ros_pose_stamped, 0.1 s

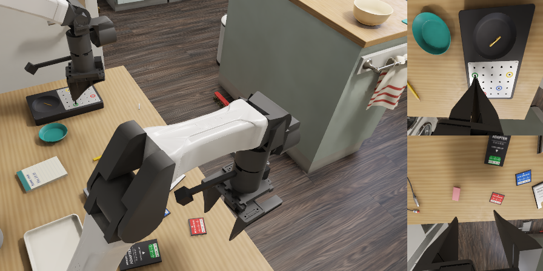R 398 -293 118, -6 -3 -100, 0 100 -3, 75. L 345 296 53, 2 -6 -100, 37 93 -5, 2. Camera 85 -563 736, 48 54 -69, 79 -60 9
right_pose: {position: {x: 0.3980, y: -0.2926, z: 0.1177}, orientation: {x: 0.001, y: -0.999, z: 0.014, w: 0.029}}
right_gripper: {position: 0.0750}
left_pose: {position: {x: 0.3454, y: 0.2960, z: 0.0531}, orientation: {x: 0.188, y: 0.982, z: -0.027, w: 0.014}}
left_gripper: {position: 0.0018}

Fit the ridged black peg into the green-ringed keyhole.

right_pose: {position: {x: 0.3980, y: -0.2925, z: 0.1177}, orientation: {x: 0.001, y: -0.999, z: 0.014, w: 0.029}}
left_pose: {position: {x: 0.3449, y: 0.2957, z: 0.0504}, orientation: {x: 0.188, y: 0.982, z: -0.029, w: 0.009}}
left_gripper: {position: 0.0000}
